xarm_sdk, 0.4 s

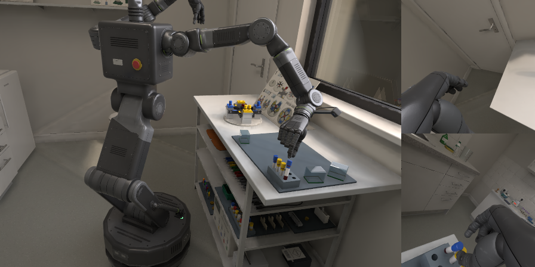R -170 -736 953, -33 4 -94, -91 24 33, 14, tips 15 26 124, 15 67 125, 6 44 75, -10 40 67, -22 39 60. L 498 -70 1339, 0 0 -100, -100 0 0, 96, tips 15 12 123, 21 -106 124, 4 -106 125, -13 -107 122, -28 -104 102. Base. Camera -1015 -754 1367, 84 36 -41, 41 -91 4
right.set_servo_cartesian([-169.5, -736.0, 952.9, 160.6, -2.8, -103.9])
right.set_gripper_position(125)
right.move_thumb(14.8, 26.1, 124.3)
right.move_index(15.5, 66.8, 125.1)
right.move_middle(5.9, 43.7, 74.5)
right.move_ring(-10.3, 40.0, 66.5)
right.move_little(-21.6, 39.2, 59.7)
left.set_servo_cartesian([498.4, -69.6, 1338.8, -179.9, -0.1, -90.0])
left.set_gripper_position(850)
left.move_thumb(15.1, 12.0, 123.1)
left.move_index(21.1, -105.7, 124.2)
left.move_middle(4.0, -106.2, 125.3)
left.move_ring(-12.5, -106.9, 121.5)
left.move_little(-28.1, -104.4, 102.2)
base.move(0.0, 0.0, 0.0)

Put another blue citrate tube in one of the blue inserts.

right.set_servo_cartesian([-176.8, -735.5, 933.7, 160.6, -2.8, -103.9])
right.set_gripper_position(55)
right.move_thumb(14.8, 32.1, 124.3)
right.move_index(15.3, 62.6, 125.1)
right.move_middle(5.9, 43.6, 74.5)
right.move_ring(-10.3, 40.0, 66.6)
right.move_little(-20.6, 38.9, 59.2)
left.set_servo_cartesian([498.5, -69.3, 1338.8, -179.9, -0.1, -90.0])
